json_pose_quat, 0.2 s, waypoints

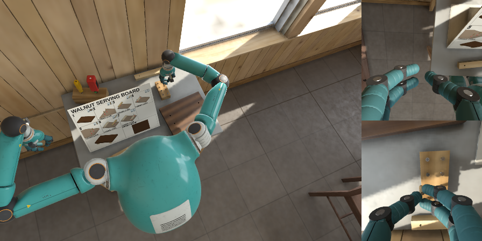R 521 -258 103, 0 -1 -100, -1 100 -1, 0, tips 0 -8 146, 12 8 148, -12 3 145. L 282 413 308, 1 0 -100, 0 -100 0, 8, tips 0 13 146, 12 -12 147, -12 -12 147. Base. Camera -176 67 1359, 32 -22 -92, -38 -92 9
{"right": {"position": [0.521, -0.258, 0.103], "rotation": [0.002, -0.006, 1.000, -0.006], "gripper": 0.000, "thumb": [0.000, -0.008, 0.146], "index": [0.012, 0.008, 0.148], "middle": [-0.012, 0.003, 0.145]}, "left": {"position": [0.282, 0.413, 0.308], "rotation": [0.001, 1.000, 0.000, 0.004], "gripper": 0.008, "thumb": [0.000, 0.013, 0.146], "index": [0.012, -0.012, 0.147], "middle": [-0.012, -0.012, 0.147]}, "base": [0.000, 0.000, 0.000]}

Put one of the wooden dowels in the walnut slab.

{"right": {"position": [0.487, -0.290, 0.107], "rotation": [0.003, -0.005, 1.000, -0.001], "thumb": [0.000, -0.003, 0.144], "index": [0.012, 0.000, 0.144]}, "left": {"position": [0.281, 0.412, 0.308]}}
